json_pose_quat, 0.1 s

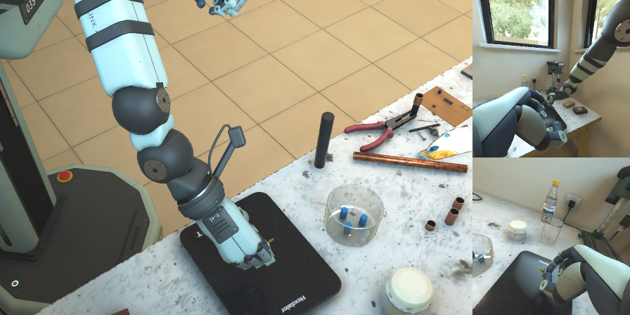R 581 -382 84, 41 30 -86, 54 -84 -4, 0, tips 15 32 91, 17 43 92, 5 36 58, -8 34 52. L 449 -90 268, -53 -62 -57, -64 74 -21, 14, tips 14 -20 91, 14 -58 92, 5 -36 62, -9 -34 55. Camera 598 -791 733, -9 66 -75, 99 14 0
{"right": {"position": [0.581, -0.382, 0.084], "rotation": [0.092, -0.928, -0.266, -0.246], "gripper": 0.000, "thumb": [0.015, 0.032, 0.091], "index": [0.017, 0.043, 0.092], "middle": [0.005, 0.036, 0.058], "ring": [-0.008, 0.034, 0.052]}, "left": {"position": [0.449, -0.090, 0.268], "rotation": [0.392, 0.264, -0.846, 0.246], "gripper": 0.014, "thumb": [0.014, -0.020, 0.091], "index": [0.014, -0.058, 0.092], "middle": [0.005, -0.036, 0.062], "ring": [-0.009, -0.034, 0.055]}}

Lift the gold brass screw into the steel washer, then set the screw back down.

{"right": {"position": [0.598, -0.391, 0.051], "rotation": [0.069, -0.931, -0.251, -0.255], "gripper": 0.001, "thumb": [0.015, 0.033, 0.089], "index": [0.017, 0.041, 0.091]}, "left": {"gripper": 0.015, "middle": [0.005, -0.036, 0.061]}}
